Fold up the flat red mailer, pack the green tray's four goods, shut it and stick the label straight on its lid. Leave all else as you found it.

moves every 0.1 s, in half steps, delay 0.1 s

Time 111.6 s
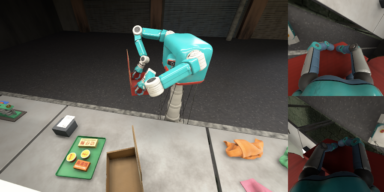C538 R470668543447585491570537440013t500497621i516500618m500524620r479500621e482573597 L479668475445583494451462422012t500509618i515500617m500484619r485500623e512606407

R500496500m498498500r520489490 Lm501508496r525503485 B499448503
Rm498498499r520489489 Lm501508496r525503485 B505448502
Rm498498499r520489489 L501498497m501508496r525503485 B514447510
Rm498498499r520489489 Lm501508496r525503485 B523447518
Rm498498499r520489489 L494502492m501508496r525503485 B532448521
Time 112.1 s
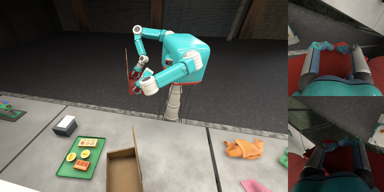C538 R466668545447584493568537437013t500497621i516500618m500524620r479500621e481573600 L473668477445583495449461423012t500509618i515500617m500484619r485500623e504606409

Rm498498499r520489489 L498500492497494499500m501508496r525503485 B540449522
Rm498498499r520489489 Lm501508496r525503485e495496507 B547450522
Rm498498499r520489489 Lm501508496r525503485 B553451522
Rm498498499r520489489 Lm501508496r525503485 B559452523
Rm498498499r520489489 Lm501508496r525503485 B563453523
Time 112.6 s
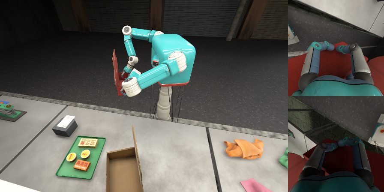C538 R439668542447585493568537437013t500497621i516500618m500524620r479500621e457573597 L446668473445583495449462423012t500509618i515500617m500484619r485500623e479606406

R499496503m498498499r520489489 Lm501508496r525503485 B565455523
Rm498498499r520489489 Lm501508496r525503485 B566456523
Rm498498499r520489489 Lm501508496r525503485 B566457523
Rm498498499r520489489 Lm501508496r525504485 B564458523
Rm498498499r520489489 Lm501508496r525504485 B560459523
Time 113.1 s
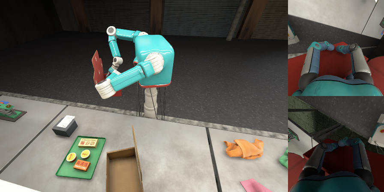C538 R403668537447585493568537437013t500497621i516500618m500524620r479500621e420573592 L409668469445583496449462423012t500509618i515500617m500484619r485500623e443606402

Rm498498499r520489489 Lm501508496r525504485 B556460524
Rm498498499r520489489 Lm502508496r525504485 B550461524
Rm498498499r520489489 Lm502508496r525504485 B543462524
Rm498498499r520489489 Lm502508496r525504485 B536462524
Rm498498499r520489489 Lm502508496r525504485 B527463524
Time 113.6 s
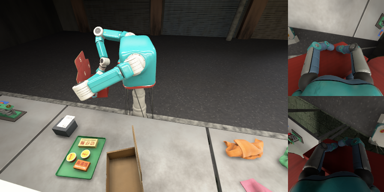C538 R374668534447585493569537437013t500497621i516500618m500524620r479500621e391573589 L381668466445583496449462423012t500509618i515500617m500484619r485500623e413606399

Rm498498499r520489489 Lm502508496r525504485 B517463524
Rm498498499r520489489 Lm502508496r525504485 B507463524
Rm498498499r520489489 Lm502508496r525504485 B500463526
Rm498498499r520489489 Lm502508496r525504485 B497464523
Rm498498499r520489489 Lm502508496r525504485 B496466512
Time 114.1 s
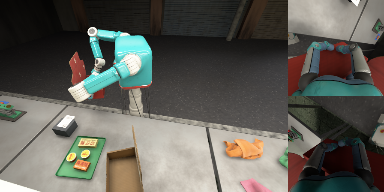C538 R366668528448585490572537441013t500497621i516500618m500524620r479500621e378573584 L376668460445583493453462420012t500509618i515500617m500484619r485500623e409606395

Rt499512492m498498500r520489490 Lm502508496r525504485 B496466516
Rt499512492m498498500r520489490 Lm502508496r525504485 B497467524
Rt499512491m498498499r520489489 L502498492m502508496r525504485 B496468529
Rt499513491m498498499r520489489 Lm502508496r525504484 B496469538
Rt499513491m498498499r520489489 Lm502508496r525505484 B496471538
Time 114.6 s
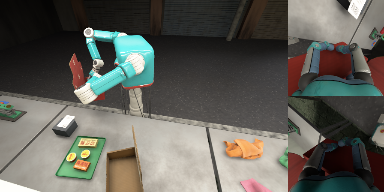C538 R364668519449585485577537449013t500497621i516500618m500524620r479500621e371573577 L381668452446583487461462416012t500509618i515500617m500484619r485500623e419606391

R499496503t499512492m498498499r520489489 Lm502508496r525505484 B497473543
Rt499512492m498498499r520489489 Lm502508496r525505485 B497474553
R498496501t499512492m498498499r520489489 Lm502508496r525505485 B496476559
Rm498498499r520489489 L502498492m502508496r525505485 B496478561
R499496503m498498499r520489489 Lm502508496r525505484 B497481560
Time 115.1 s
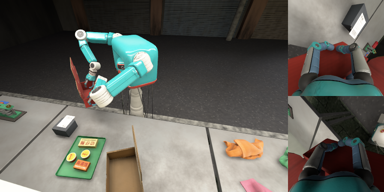C538 R363668499453585475586537465013t500497621i516500618m500524620r479500621e359573558 L393668437450583477478462410012t500509618i515500617m500484619r485500623e441606385

Rt499512491m498498499r520489489 Lm502508496r525505484 B498483566
Rt499512491m498498499r520489489 Lm502508496r525505485 B498485576
R498496501t499512491m498498499r520489489 Lm502508496r525505485 B499487580
Rt499512492m498498499r520489489 Lm502508496r525505484 B499490579
R497496504t499512492m498498499r520489489 Lm502508496r525505484 B500493581
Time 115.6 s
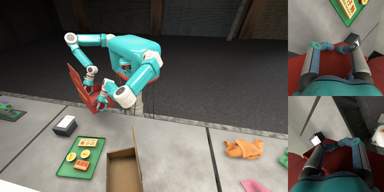C538 R368668473461585464592537488013t500497620i516500618m500524620r479500621e348573529 L413668421457583465502462408012t500509618i515500617m500484619r485500623e472606383

R498496501t499512492m497498499r520489489 L503500494m502508496r525505484 B500495583
Rt499512492m497498500r520489489 Lm502508496r525505485 B501498584
Rt499512492m497498500r520489490 Lm502508496r525505484 B502501584
Rt499512491m497498499r520489489 Lm502508496r525505484 B502503583
Rt499512491m497498499r520489489 Lm502508496r525505484 B502506584
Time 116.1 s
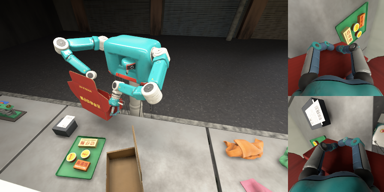C538 R381668444474585454591537517013t500497621i516500618m500524620r479500621e345573492 L440668408470583453531462413012t500509618i515500617m500484619r485500623e508606390

Rt499512491m497498499r520489489 Lm502508496r525505484 B502508583
Rt499512492m497498499r520489489 Lm502508496r525506484 B502511580
Rt499512492m497498499r520489489 Lm502508496r525506484 B502514576
Rt499512492m497498499r520489489 Lm502508496r525506484 B502516571
Rt499512491m497498499r520489489 Lm502508496r525506484 B501519564
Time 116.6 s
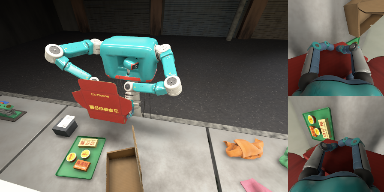C538 R402668419490585448581537545013t500497620i516500618m500523620r479500621e353573453 L469668403486583446556462427012t500509618i515500617m500484619r485500623e540606407

Rt499512491m497498499r520489489 Lm502508495r525506484 B500521560
Rt499512491m497498499r520489489 Lm502508496r525506485 B499524559
Rt499512492m497498499r520489489 Lm502508496r525506484 B499526559
Rt499512492m497498499r520489489 Lm502508496r525506484 B500528559
Rt499512492m497498499r520489489 Lm502508496r525506484 B501530555
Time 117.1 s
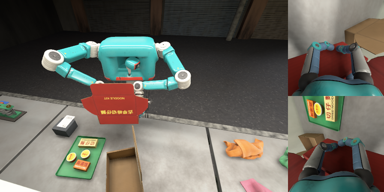C538 R421668405502585447569537562013t500497620i516500618m500523620r479500621e366573427 L490668405499583445571462441012t500509618i515500617m500484619r485500623e558606425

Rt499512492m497498500r520489489 Lm502508496r525506484 B502532548
Rt499512492m497498500r520489489 Lm502508496r525506484 B503533543
R496496502t499512492m497498500r520489489 Lm502508496r525506484 B504535537
Rt499512491m497498499r520489489 Lm502508496r525506484 B505536526
Rt499512492m497498499r520489489 Lm502508496r525506484 B505537517
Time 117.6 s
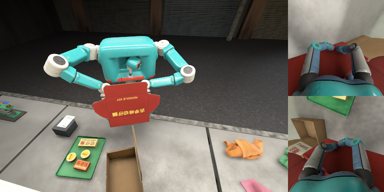C538 R437668398511585448558537572013t500497621i516500618m500524620r479500621e381574409 L505668409508583445580462454012t500509618i515500617m500484619r485500623e570606442

Rt499512492m497498499r520489489 Lm502508496r525506484 B504538508
Rt499512492m497498499r520489489 Lm502508496r525506484 B504539505
Rt499512492m497498499r520489489 Lm502508496r525506484
Rt499512492m497498499r520489489 Lm502508496r525506484
R496496500t499512492m497498499r520489489 L504498500m502508496r525506484
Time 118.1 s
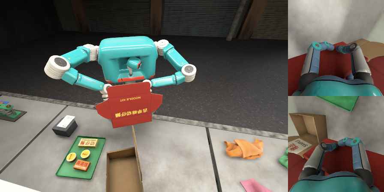C538 R441668396512585448556537574013t500497621i516500618m500523620r479500621e385574405 L508668410510583445582462457012t500509618i515500617m500484619r485500623e572606446

Rt499512492m497498499r520489489 Lm502508496r525506484
Rt499512491m497498499r520489489 Lm502508496r525506484
Rt499512491m497498499r520489489 Lm502507496r525506484
Rt499512492m497498499r520489489 Lm502507496r525506484
Rt499511492m497498499r520489489 Lm502507496r525507484
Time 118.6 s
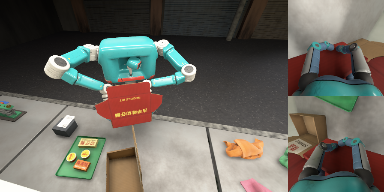C538 R440668396512585448556537574013t500497620i516500618m500524620r479500621e384574405 L508668409510583445582462456012t500509618i515500617m500484619r485500623e572606446

Rt499511492m497498499r520489489 L504498500m502507496r525507484
Rt499512492m497498499r520489489 Lm502507496r525507484
R499498503500500500500t499512492m497498499r520489489 L499498503500500500500m502507496r525507484 B500500500
R501506502t499512492m497498499r520489489e489522501 L499506503m502507496r525507484e502516504
R503516505t499511493m497498500r520489490e480544501 L503520505m503507497r524507485e500534504
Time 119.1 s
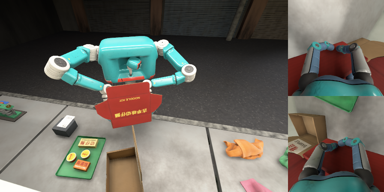C538 R441669396513585448554537575013t500497620i516500618m500524620r479500621e384574405 L508669410509583445582462456012t500510618i515500617m500484618r486500623e572606446

R496532502t499511493m497498500r520489490e474560502 L496532500t501493496m503506498r524507485e496548500
R495542498t499511492m497498499r520489489e475570504 L496542497m503506498r524507485e496556502
R499546503t499512492m497498499r521490489e479574502 L499548503m503506497r524507485e497560504
R502540504t499511492m497498499r520489489e488564502 L502544504m503506497r524507485e499554503
R503540501t499511492m497498499r520489489e489560501 L504542503m503506497r524507485e499552503
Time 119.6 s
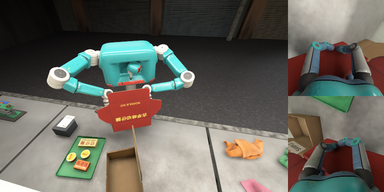C538 R440680397512585448555538574013t500497621i516500618m500524620r479500621e379590406 L507680410509583445581462455012t500510618i515500617m500484619r486500623e572619447

R502536499t499511492m497498499r520489489e489554501 L502536499m503506497r524507485e500548500
R501536502t499511492m497498499r520489489e489556501 L501538502m503506497r524507485e497550499
R500540504t499511493m497498500r520489490e488560502 L501542502m503506497r524508485e498552501
R499538503t499511493m497498500r520489490e488558502 L499540503t501492495m503506497r523508485e498550501
R500534500t499511492m497498499r520489489e488552502 L500534500m503506497r523508485e497546499
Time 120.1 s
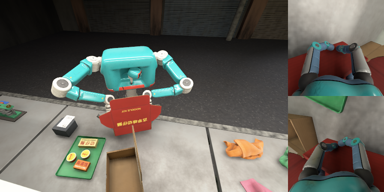C538 R440692397512585448555537574013t500497620i516500618m500524620r479500621e376606406 L508692409508583445581463455012t500510618i515500617m500484619r486500623e573632448

R501532502t499512492m497498499r520489489e489552501 L500534500m503506497r523508485e496544497
R501534502499502498500t499512493m497498499r521489489e488558502 L501538502m503506497r523508485e497548499
R501534502t499511492m497498499r520489489e486560503 L499536503m503506497r523508485e497550499
R501526502t499512492m497498499r520489489e484556504 L498528501m503505497r523508485e499546498
R499514503t499512492m497498499r520489489e482544505 L500514500m503505497r523508485e499534498
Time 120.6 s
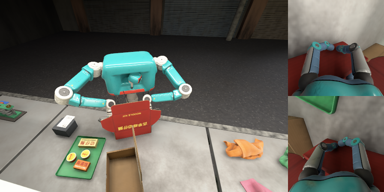C538 R440702396512585448556538574013t500497621i516500618m500523620r479500621e373621406 L508702409509583445581462456012t500510618i515500617m500484619r486500623e573645448

R499502503t499512492m497499499r520489489e487526505 Lt501493496m503505498r523508486
Rt499512493m497499500r520489490 L499502503m503505498r523508486
Rt499512492m497499500r520489490 Lt501492495m503505498r523508486
Rt499512492m497499500r520489490 Lt501492495m503505498r523508486
Rt499512492m497498500r520489490 Lt501492495m503505498r523509486
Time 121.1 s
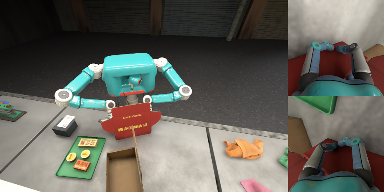C538 R440703396512585448556537574013t500497621i516500618m500523619r479500621e370627407 L508703409508584447582464455012t500510618i515500617m500484619r486500623e574649448

Rt499507496m498499500r512495495 Lt500496498m502503499r514503494
Rt500501500m499500500r501499500 L499500503t500499500m500501500r501501500
R501496502t500499500i501500500m500502500r499500500 L499498503t500501500i501500500m500499500r499500500
Rt500497500i503500501m500503500r498500500 L498496501t500503500i503500500m500497500r498500499
R500494500t500497499i505500500m500504500r497500499 L498494501t500504500i505500501m500496500r497500499
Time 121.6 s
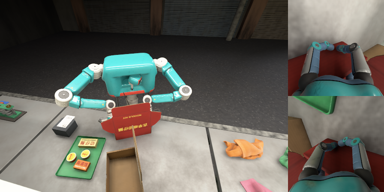C538 R440703396512585449556537574016t500495622i516500618m500524620r477500622e370627407 L508703410509584447582463455015t500511619i516500617m500483619r484500624e574649448

R500492500t500489500i510500502m500508501r493500500 L498494501t500510501i509500502m500491501r490500499
R500476504503498501500t500475500i520500504m500518503r482500500 L497480506t500514503i510500504m500489503r486500499
R499450512508498502500t500466501i529500505m500526503r475500501 L496454514i508500504m500490503r487500499
R498428517513500502500t500465501i533500503m500531502r472500500 L495432521t500507502i504500503m500495502r494500500
R497418520516502505500t500469501i533500502m500531501r472500501 L495424525500498500500t500503501i502500502m500500501r499500500
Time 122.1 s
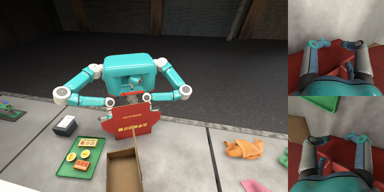C538 R440696398512587452555534576066t500466623i540500623m500545623r457500623e370623407 L507696411509583446581462456041t500526622i527500621m500471622r471500623e574647447

R482418517521504505500t500477501i526500500m500522500r477500500 L500426525506488511500t500502501m500501501
R454424511530512505500t500485500i514500499m500512499r488500500 L510436527518468529500i501500501
R421438505536522504500i503500499m500503499r498500499 L519452526528452544500
R397454498542532503500i497500500m500498500r504500500 L524474524533444555500
R391468487538544500500i495500500m500495500 L527488522534438559500
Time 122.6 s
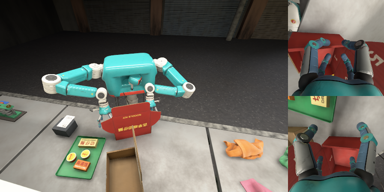C538 R427677401504597475564516575122t500436623i568500623m500572623r433500623e359605414 L509680418500592460597490477044t500528623i529500623m500471623r471500623e578643448

R403472475531554499500m500494500r502500500 L529492521535436558500
R420474463524558499500m500494500 L528492519535438558500
R437474454515562499500e477488526 L528492519534438559500
R450474452509564500500e490488515 L529492521535438561500
R459474449504564500500e498492505 L528492523536438560500
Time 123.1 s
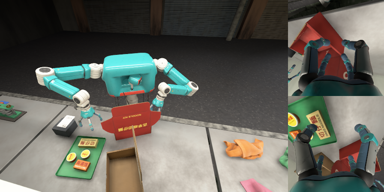C538 R404670393500600498594500534115t500436623i564500624m500564624r436500624e343599428 L516678424463591481582541539043t500528623i529500623m500471623r471500623e592653467

R465476446502566499500e501494502 L527494522537438557500
R469476446502566499500 L525492518539440556500
R472478447502564499500 L523490513545442555500
R474478446500562500500 L518488509555446552500
R476480451500556500500 L514486501560452550500
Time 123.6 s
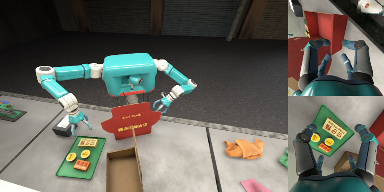C538 R395664378501600500596499473114t500436623i564500624m500563624r436500624e344598428 L522675429429568482518543589043t500528623i529500623m500471623r471500623e599663493

R480484463500546500500 L511484494566458549500
R487488475498530501500 L509484491570462547500
L507482492570462547500
R497496499500502500500 L505482493570462547500
L505484493567464546500
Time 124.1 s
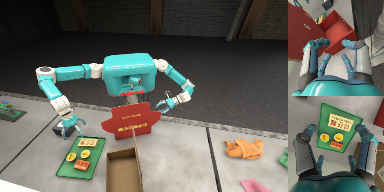C538 R392661371500600500584499446114t500436623i564500624m500563624r436500624e346598426 L524671427410541485474478594043t500528623i529500623m500471623r471500623e597668500

L505484493560470541500
L504488495548476531500
L503490496531484520500
L500494500514492509500
hold
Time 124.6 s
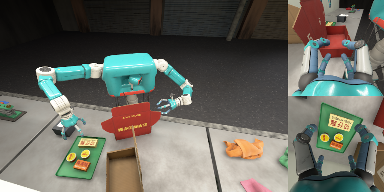C538 R392661371501600500584499446114t500436623i564500624m500563624r436500624e346598426 L526667425405522478469432567043t500528623i529500623m500471623r471500623e596671505

hold
hold
hold
L499498503
hold
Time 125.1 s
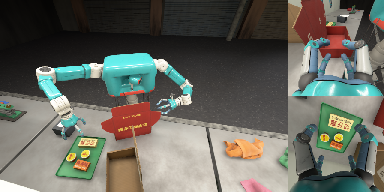C538 R392661371501600500584499446114t500436623i564500624m500563624r436500624e346598426 L526668425405522478469432566043t500528623i529500623m500471623r471500623e596671505

L499498503
hold
hold
R506528508500508500500t500502500i499500500m500499500r501500500
R513562516502518499500t500503501i494500501m500494501r506500501
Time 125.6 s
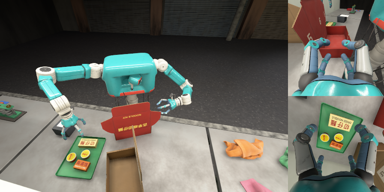C538 R392662371501600500584499446114t500436623i564500624m500563624r436500624e346598426 L525668425405522478469432567043t500528623i529500623m500471623r471500623e596671505

R518588522504526500500t500501500i499500500m500499500r501500500e508526485
R519596524504528500500t500505501i491500501m500492501r509500501e509526484
R517584520504524498500t500499499i501500499m500502499r499500499
R514562518502518499500i503500499r497500499
R506532511500510500500i505500499 L499496503
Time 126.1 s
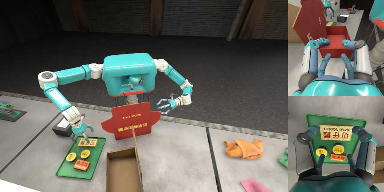C538 R396685376501600503570501428107t500439624i559500624m500559624r442500624e348605422 L525668425405522478469432567043t500528623i529500623m500471623r471500623e596671505

Rt500499500
hold
hold
hold
hold
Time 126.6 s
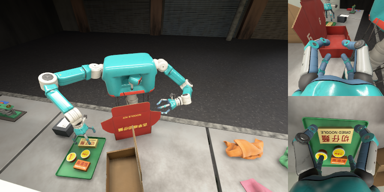C538 R397687377501600503568501427112t500437623i562500623m500562623r438500623e348607422 L525667425405522478469432567043t500528623i529500623m500471623r471500623e596671505

hold
hold
hold
R501522502t500507500i495500500m500495500r505500500
R500548500
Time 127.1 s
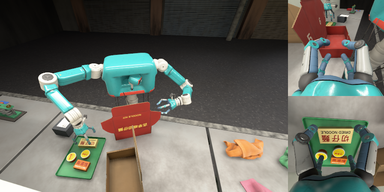C538 R397688377501600503568501427111t500437623i562500623m500562623r438500623e348607422 L525667425405522478469432567043t500528623i529500623m500471623r471500623e596671505

R500558500i495500500m500495500r505500500
R500554500i495500500m500495500r505500500
R501540502i495500500m500495500r505500500
R500528500500502500500t500501500i495500500m500495500r505500500
R500522500t500502500i495500500m500495500r505500500
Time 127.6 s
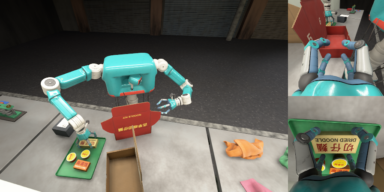C538 R397702377501600503568501427097t500444623i554500623m500554623r445500623e350614419 L525667425405522478469432567043t500528623i529500623m500471623r471500623e596671505

R501518502t500503500i495500500m500495500r505500500
R501510502t500504500i495500500m500495500r505500500
R498502501t500504500i495500500m500495500r505500500
Rt500504500i499500500m500495500r505500500
Rt500503500m500501500r505500500
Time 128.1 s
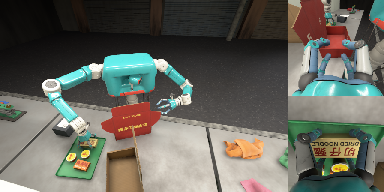C538 R397705377501600503567502426086t500449623i549500623m500549623r452500623e351616418 L525667425405522478469432567043t500528623i529500623m500471623r471500623e596671505

Rt500499500i498500500m500498500r502500500
Rt500504500i491500500m500491500r507500500
Rt500509500i484500499m500484499r513500499
R501494502t500511499i482500498m500483498r517500498
R500478500e498486501
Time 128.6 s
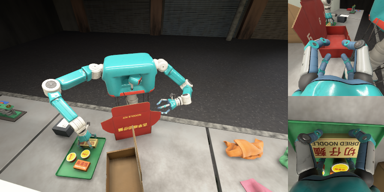C538 R397705377501600503567502426083t500450623i548500623m500547623r454500623e351616418 L525667425405522478469432567043t500528623i529500623m500471623r471500623e596671505

R500462500r515500498e497478504
R499456503e491476509
R499458503e491480509
R498472501e497488504
hold
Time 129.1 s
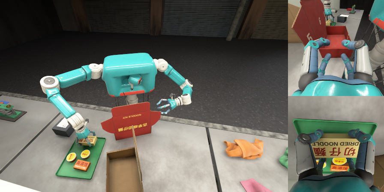C538 R397696377501600503567501426081t500451623i547500623m500546623r455500623e349611419 L525668425405522478469432566043t500528623i529500623m500471623r471500623e596671506

hold
hold
R501456502
R503416510
R514408540499498498500
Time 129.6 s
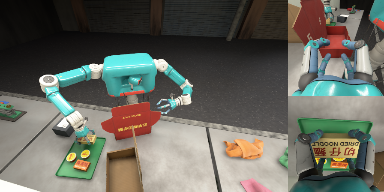C538 R397690377501600503567501426081t500451623i547500623m500546623r455500623e349609420 L525667425405522478469432566043t500528623i529500623m500471623r471500623e596671505

R528424574500496500500
R546456596498492501500
R565484601497492499500e506486499
R588498589497490499500e536492470
R608500567498490501500e565500443
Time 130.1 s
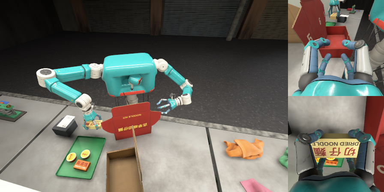C538 R409678398501600501571500430081t500451623i547500623m500546623r455500623e345601425 L525667425405522478469432567043t500528623i529500623m500471623r471500623e596671505

R620502547498490501500e590508430
R626500533497488499500m501484498e608508431
R629500525497488499500
R627500521497488499500m501484498
R627498519497488499500m501484498
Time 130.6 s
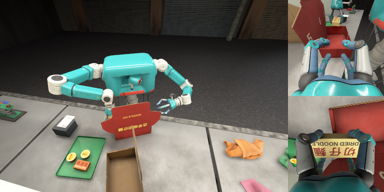C538 R440679407501600498578499437081t500451623i547500623m500546623r455500623e371602408 L525668425405522478469432566043t500528623i529500623m500471623r471500623e596671505

R627498521497490499500m501484498
R624500520496490497500m501484498e628504489
R617500520495490498500m502484498e617504499
R593498517496492500500m502484498
R566498513497494499500m502484498
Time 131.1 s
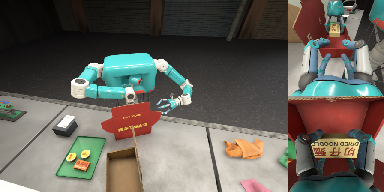C538 R477679412501600495584496446081t500451623i547500623m500546623r455500623e405605402 L526667425405522478469432567043t500528623i529500623m500471623r471500623e596671505

R532498506499496498500m502484498
R510496502m502484498
Rm502484498
Rm502484498
R500502500m502484498
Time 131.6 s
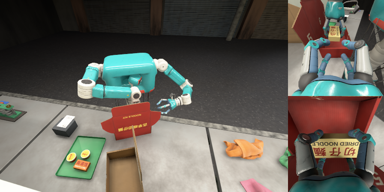C538 R483679413502600495585496448081t500451623i547500623m500546623r455500623e414606403 L525667425405522478469432566043t500528623i529500623m500471623r471500623e596671505

R501528493m502484498
R501558486m502484498
R502576483m502484498
R504576482m502484498
R502564487m502484498e510538502
